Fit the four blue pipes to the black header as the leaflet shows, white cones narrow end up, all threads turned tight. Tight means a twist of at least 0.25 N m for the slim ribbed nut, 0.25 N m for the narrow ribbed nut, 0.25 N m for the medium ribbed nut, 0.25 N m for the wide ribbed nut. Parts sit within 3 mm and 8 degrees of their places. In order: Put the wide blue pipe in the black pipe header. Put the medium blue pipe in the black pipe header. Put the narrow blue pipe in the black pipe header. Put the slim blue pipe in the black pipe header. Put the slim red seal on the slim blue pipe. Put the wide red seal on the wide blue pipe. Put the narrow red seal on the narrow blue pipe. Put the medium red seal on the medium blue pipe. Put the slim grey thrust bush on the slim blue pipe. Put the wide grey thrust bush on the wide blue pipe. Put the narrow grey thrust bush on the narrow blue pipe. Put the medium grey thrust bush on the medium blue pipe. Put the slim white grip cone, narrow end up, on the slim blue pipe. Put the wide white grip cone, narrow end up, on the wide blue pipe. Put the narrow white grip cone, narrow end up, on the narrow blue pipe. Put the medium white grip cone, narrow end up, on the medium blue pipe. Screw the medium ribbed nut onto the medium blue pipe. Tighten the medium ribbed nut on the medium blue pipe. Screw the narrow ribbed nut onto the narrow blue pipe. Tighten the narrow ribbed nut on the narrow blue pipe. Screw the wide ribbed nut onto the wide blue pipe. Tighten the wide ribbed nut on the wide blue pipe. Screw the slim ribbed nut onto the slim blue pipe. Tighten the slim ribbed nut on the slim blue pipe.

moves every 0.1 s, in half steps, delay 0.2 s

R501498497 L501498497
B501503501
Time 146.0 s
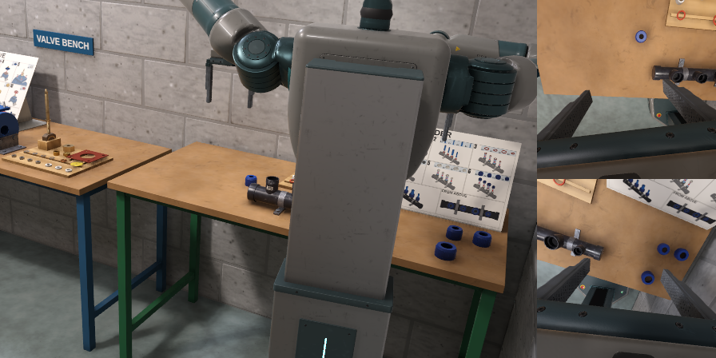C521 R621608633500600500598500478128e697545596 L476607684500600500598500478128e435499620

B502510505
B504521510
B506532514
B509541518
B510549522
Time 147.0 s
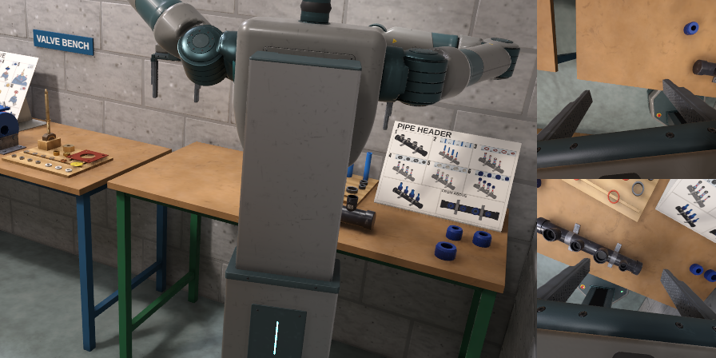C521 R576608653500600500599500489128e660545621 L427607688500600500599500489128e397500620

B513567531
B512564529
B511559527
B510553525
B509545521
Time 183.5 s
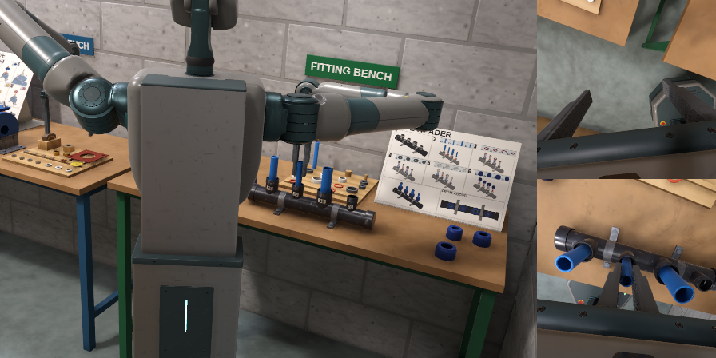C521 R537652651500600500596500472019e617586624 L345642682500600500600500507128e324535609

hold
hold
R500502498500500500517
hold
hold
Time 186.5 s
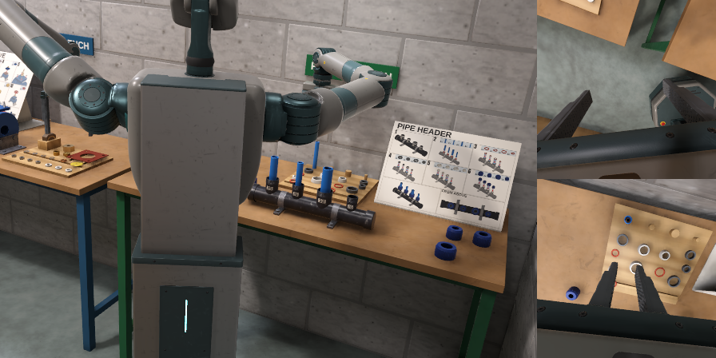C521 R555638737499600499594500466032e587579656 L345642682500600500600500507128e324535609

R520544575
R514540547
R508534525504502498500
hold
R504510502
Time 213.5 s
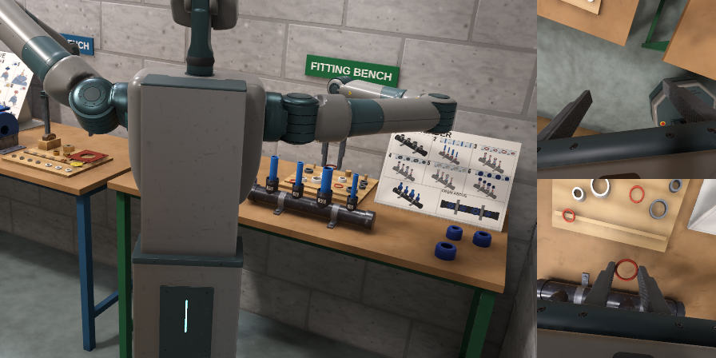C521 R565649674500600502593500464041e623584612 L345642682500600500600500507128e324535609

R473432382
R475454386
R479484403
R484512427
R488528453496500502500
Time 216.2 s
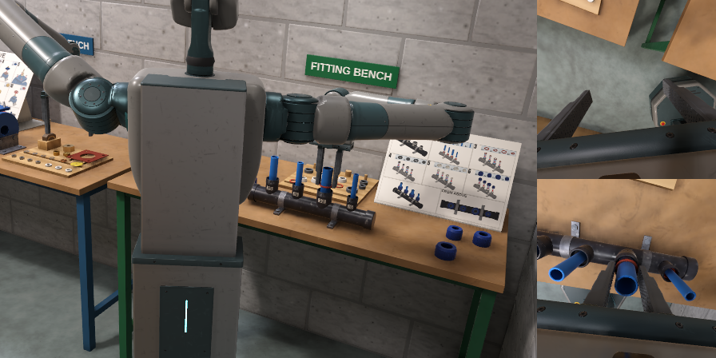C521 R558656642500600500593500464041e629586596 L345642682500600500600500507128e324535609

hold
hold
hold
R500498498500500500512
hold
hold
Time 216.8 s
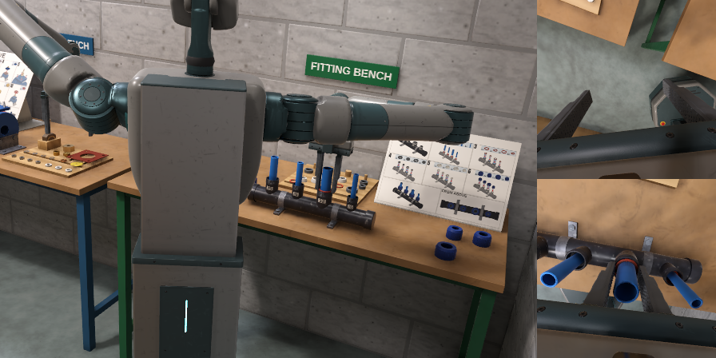C521 R558659642500600500593500464041e629587596 L345642682500600500600500507128e324535609

hold
R500492498
R500478498
R500452498e498482504 Le502502506
R500420498
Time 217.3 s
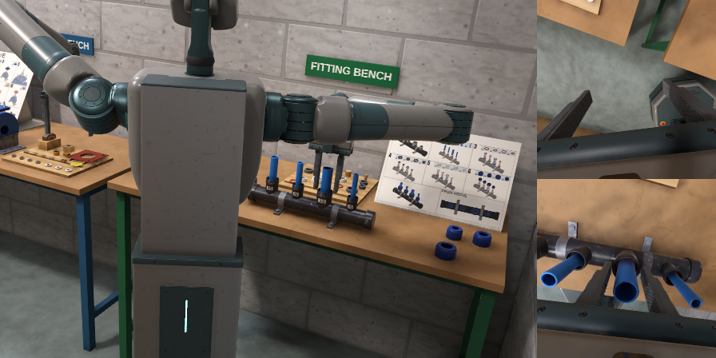C521 R558659642500600500593500464053e629587596 L345642682500600500600500507128e324535609

R498396502
R495384508
R490398529
R482424556
R474460584500500498489
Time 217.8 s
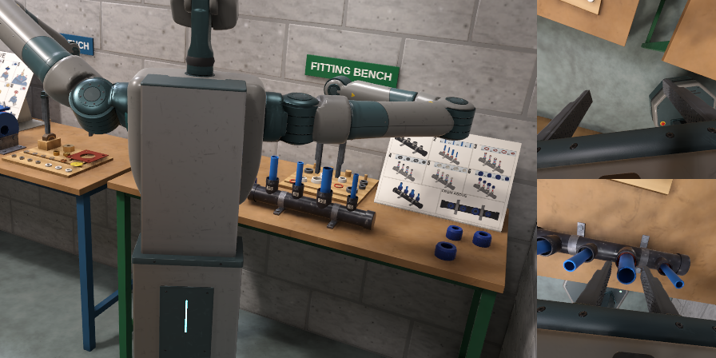C521 R558644643500600500593500463053e629583596 L345642682500600500600500507128e324535609

R466498607
R461530621e452498612
R459552625e452506606
R461566625e449516600
R463574623e445522596
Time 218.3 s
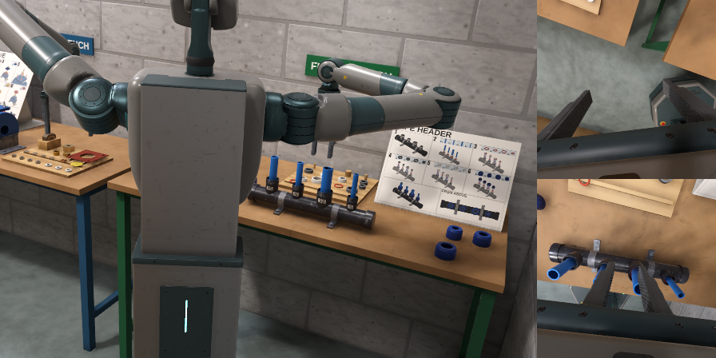C521 R551638662500600499593499463042e621580617 L345642682500600500600500507128e324535609

R465584619e445530590
R465588617e442530587
R465590615
R466592611
R470586603
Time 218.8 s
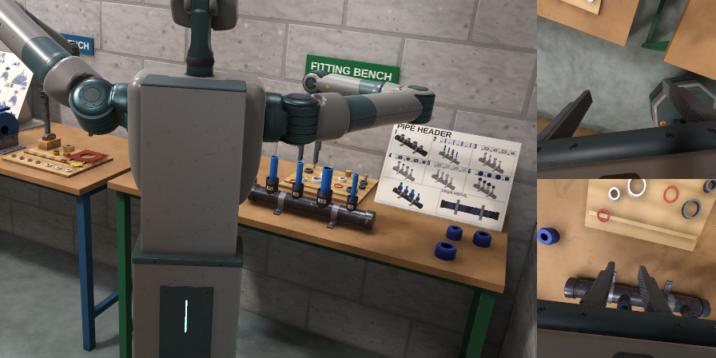C521 R544651684500600499593499463042e612584632 L345642682500600500600500507128e324535609

R475578588
R481562570
R488544549
R492528529
hold
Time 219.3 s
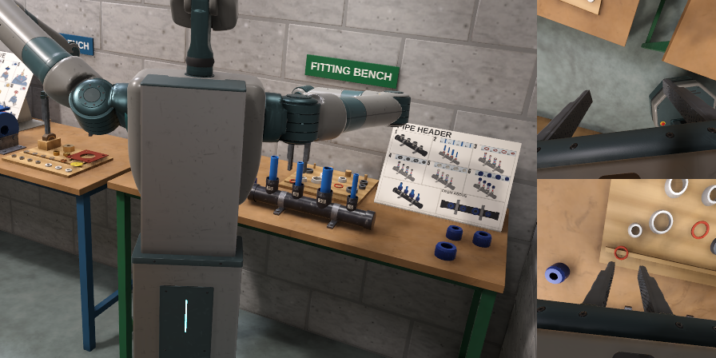C521 R538668704501600499593499463042e600591646 L345642682500600500600500507128e324535609

hold
R500500500
R500498500
hold
R500500500
R500508498
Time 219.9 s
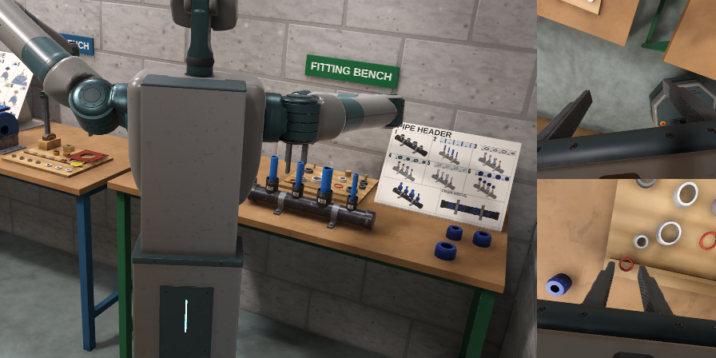C521 R537671707501600500593499463042e597593648 L345642682500600500600500507128e324535609

R500520498
R500528498
R500532500
R500526498
R502520498
hold
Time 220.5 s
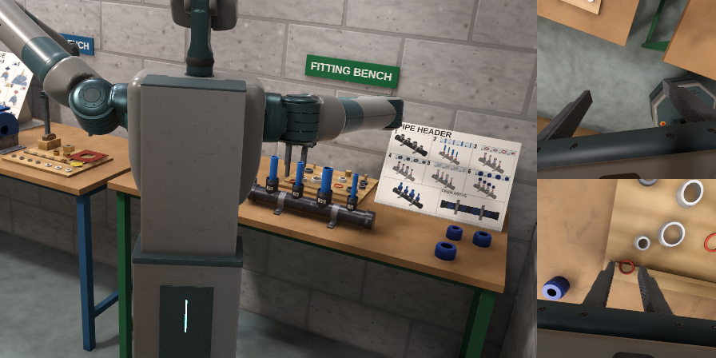C521 R537676708500600500593500463042e597595648 L345642682500600500600500507128e324535609

R502504500
hold
R500500498500500502460
R500500498500500502460
R500498498500500500460
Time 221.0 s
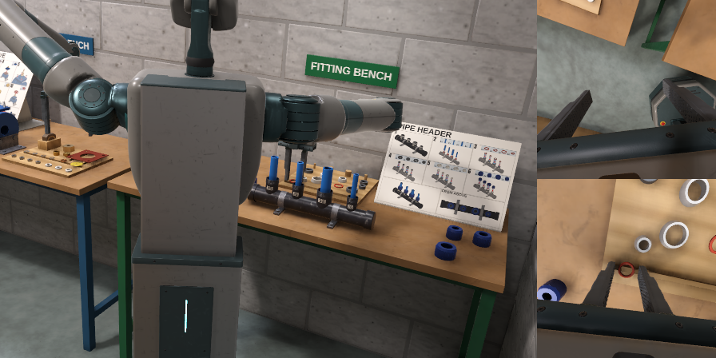C521 R537678708500600500593500463042e597596648 L345642682500600500600500507128e324535609

hold
hold
hold
R502486498
R502472496
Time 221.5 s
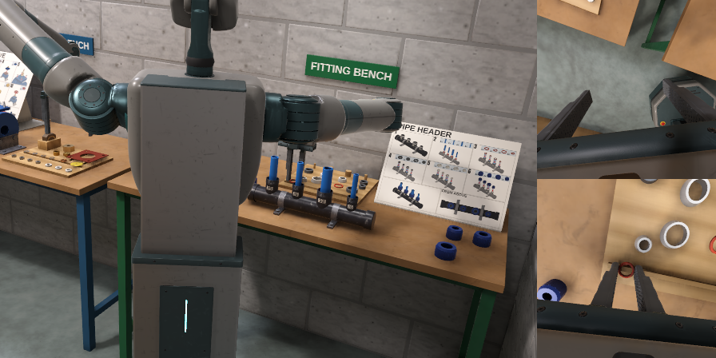C521 R537678708500600500593500463029e597596648 L345642682500600500600500507128e324535609

R501446484
R500424468
R500406442
R500400420e536452467
R499402402
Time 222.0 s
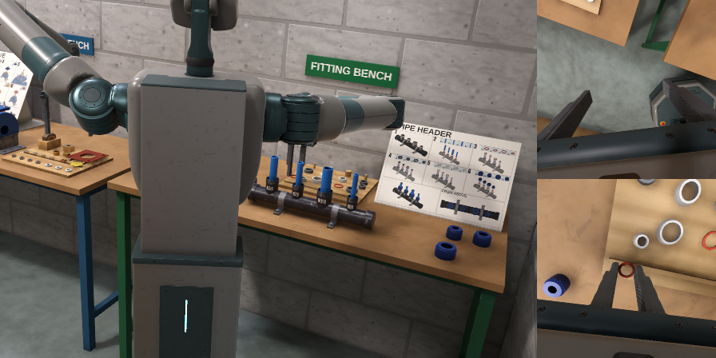C521 R537672706500600500593500464029e598593647 L345642682500600500600500507128e324535609

R498406394
R498414388
R499418382
R501424378
R499428376
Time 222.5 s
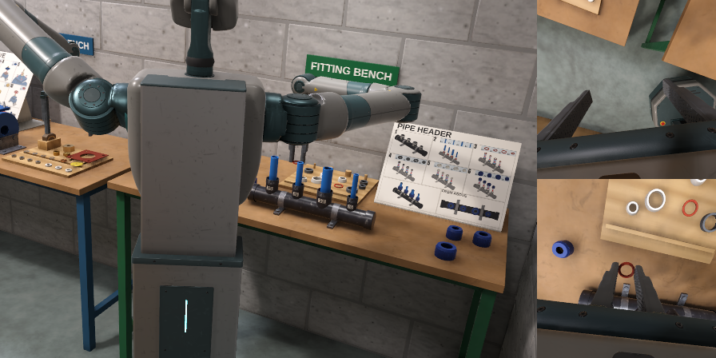C521 R537651686500600501593500463029e608583637 L345642682500600500600500507128e324535609

R498436374e533470453
R499446378e529470456
R500462390
R499480406
R499498434
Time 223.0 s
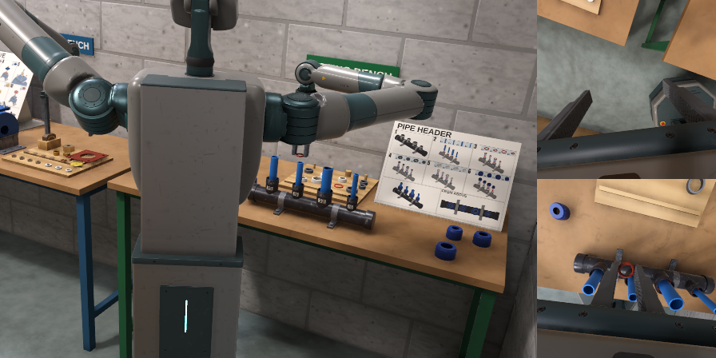C521 R537639664500600501593500464029e614579629 L345642682500600500600500507128e324535609

R499510458
hold
hold
hold
hold
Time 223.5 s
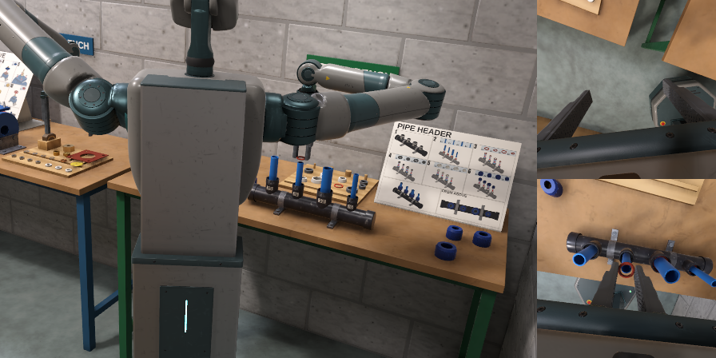C521 R537638652500600500593500464029e617578624 L345642682500600500600500507128e324535609

R500504498
R500508498
R500512498
R500514498
R500518498
R500524496
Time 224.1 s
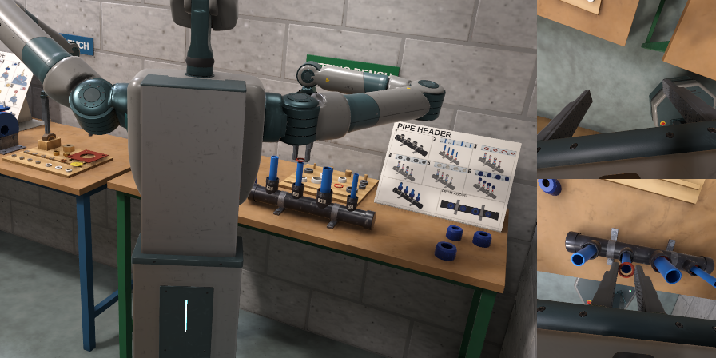C521 R537639651500600500593500463029e617578624 L345642682500600500600500507128e324535609

R500538498
R502552498
R502566498
R500572498
R500566498
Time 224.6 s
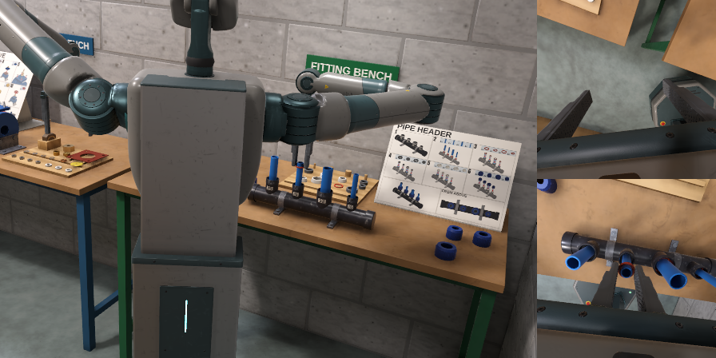C521 R537645651500600500593499463029e617581624 L345642682500600500600500507128e324535609

R500552498
R500534498
R500520496
R500510498
hold
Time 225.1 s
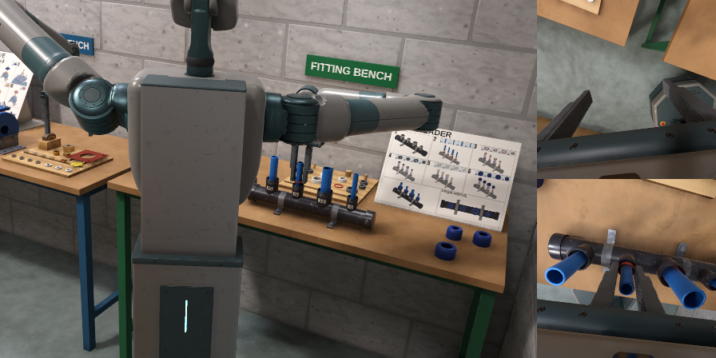C521 R537657651500600500593500463029e617587624 L345642682500600500600500507128e324535609

hold
hold
R500498498500500500512
hold
hold
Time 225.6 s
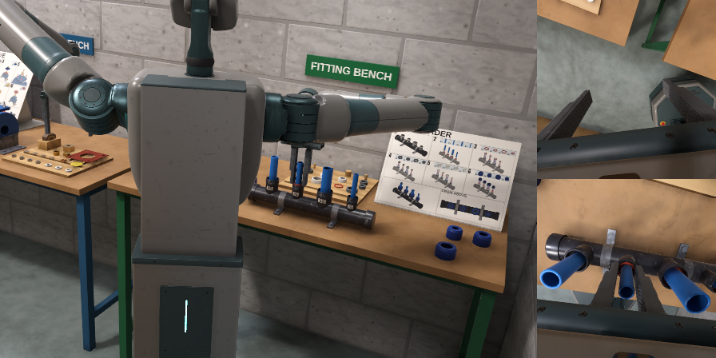C521 R537659651500600500593500463029e617588624 L345642682500600500600500507128e324535609

hold
hold
R500488498
R502476500e502486500
R509462511500498502500e504478496
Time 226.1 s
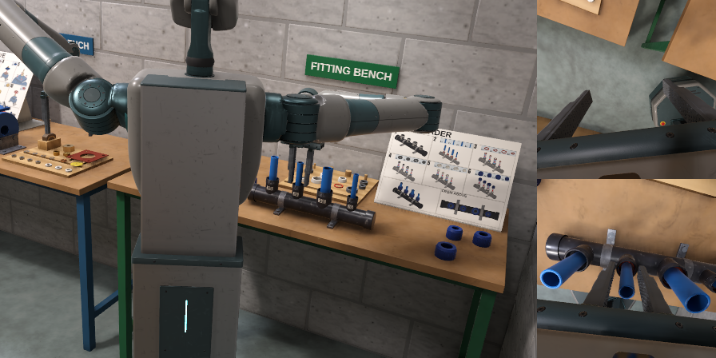C521 R537659651500600500593500463041e617588624 L345642682500600500600500507128e324535609

R518456529500496500500e502476496
R534462558500494500500e505480492
R548472583500494500506
R562490602500494500500
R569502611502494500500
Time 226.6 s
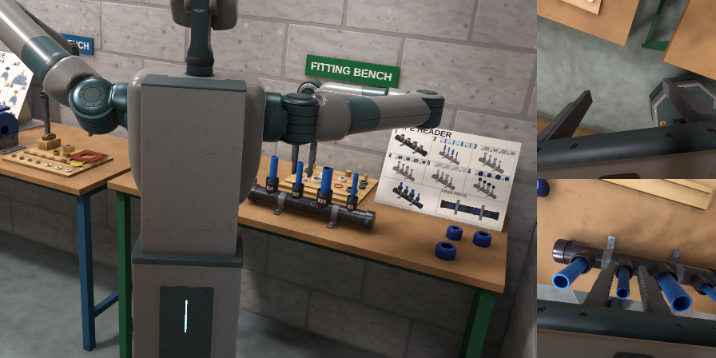C521 R540652657500600500594500466041e618584623 L345642682500600500600500507128e324535609

R573516613502492500500
R575524613502492500500
R577532611502492498500
R576538607502492498500
R578544604502492498500
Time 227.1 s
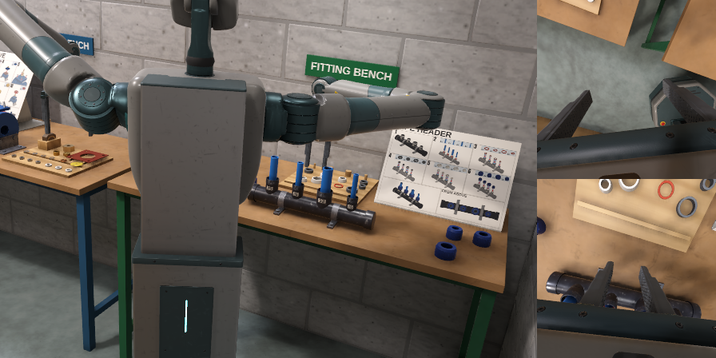C521 R553654679499600499595501470047e618585623 L345642682500600500600500507128e324535609

R580550600502492500500e480512532
R579556594502492500500
R577560584504492498500
R567558569504492498500
R558554552504492498500
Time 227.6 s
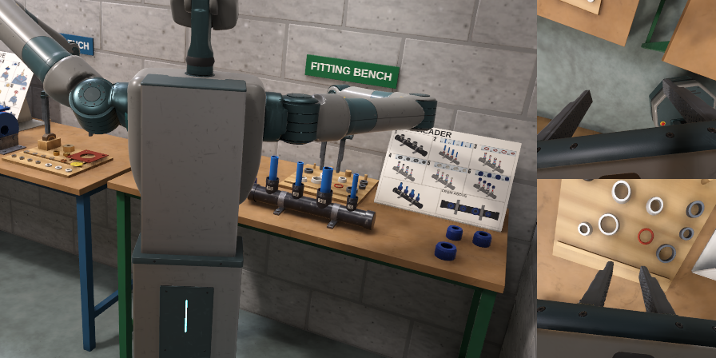C521 R569663700499600499597501475047e615588628 L345642682500600500600500507128e324535609

R543542533
R528530520502494498500
R515516509
hold
hold
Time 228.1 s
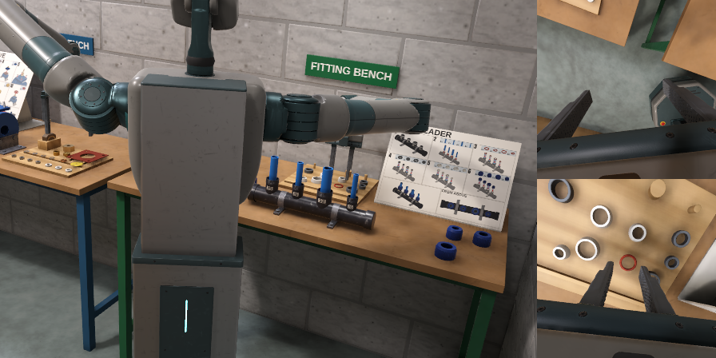C521 R578673709500600500598500480047e612591631 L345642682500600500600500507128e324535609

hold
R500510498
R502520498
R502530498
R500532498
R500526498
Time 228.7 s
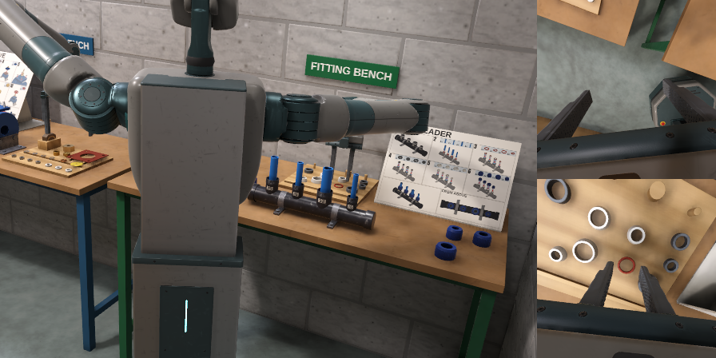C521 R579675710500600500598500481047e612592632 L345642682500600500600500507128e324535609

R498518498
R500510498
hold
hold
hold
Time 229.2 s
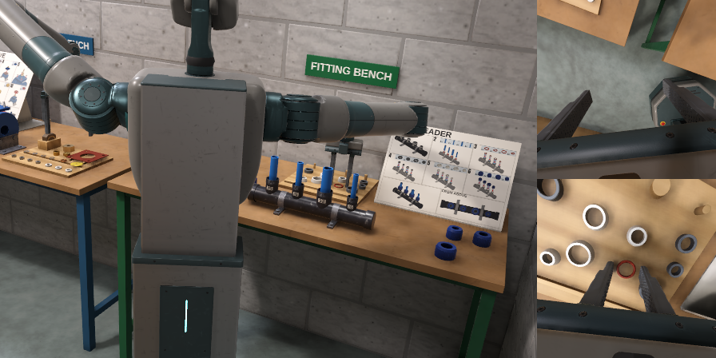C521 R579680709500600500598500481047e611594632 L345642682500600500600500507128e324535609

R498498498500500500460
R498498498500500500460
R500498498500500500465
R500498498
hold
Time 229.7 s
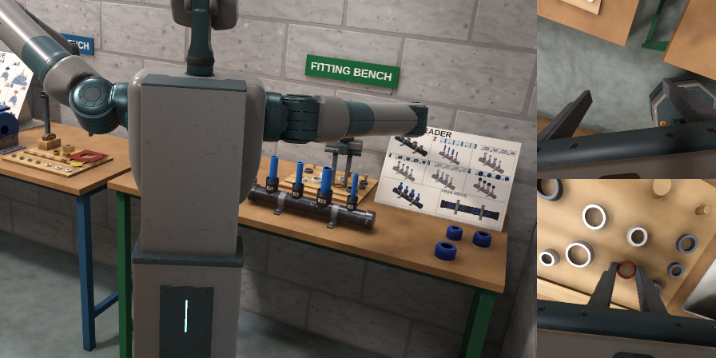C521 R579680710500600500598500481034e611595632 L345642682500600500600500507128e324535609

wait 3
R500486498
R498472496
R489444491
R476422480
R455406463
R438402449
R423406438
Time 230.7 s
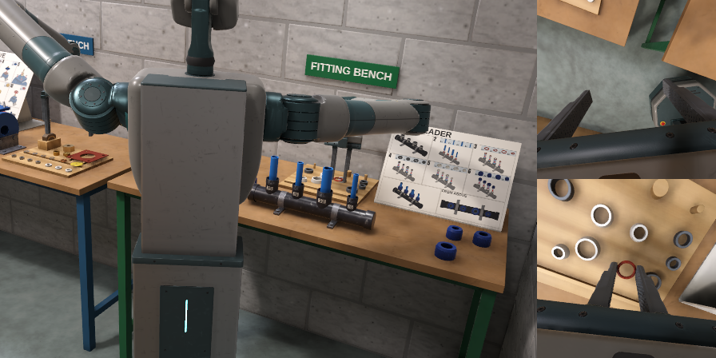C521 R576670707500600500598500481034e613591630 L345642682500600500600500507128e324535609

R415410432e506466496
R408418427e500466500
R404424423
R402430421
R400434419
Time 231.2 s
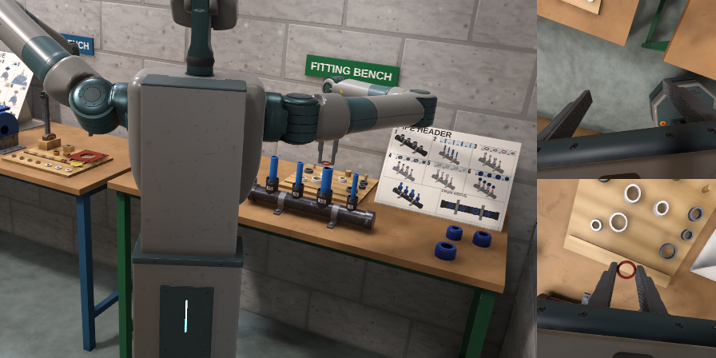C521 R561654696501600501598500481034e614586628 L345642682500600500600500507128e324535609

R398438419498500502500
R397442417
R395446416e473470536
R393452416
R393460416
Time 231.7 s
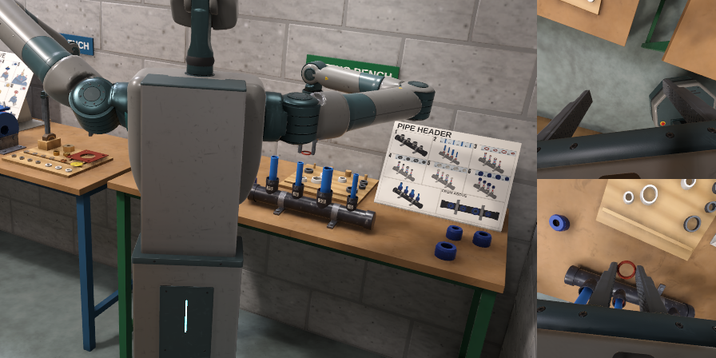C521 R541641680500600501598500481034e612581631 L345642682500600500600500507128e324535609

R395470418
R408486427
R425502439
R449516460
R470520474
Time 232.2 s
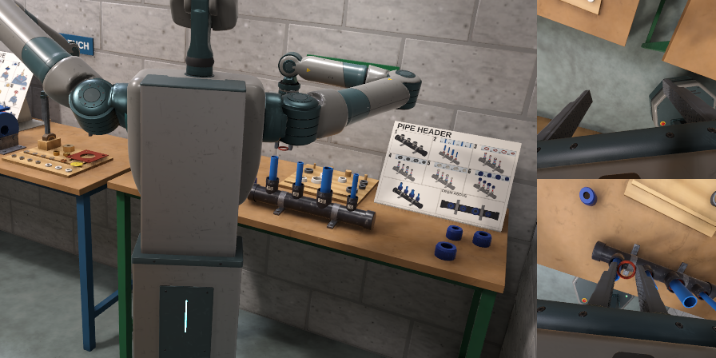C521 R521635664501600501598500481034e604575641 L345642682500600500600500507128e324535609

R487516487
hold
hold
hold
hold
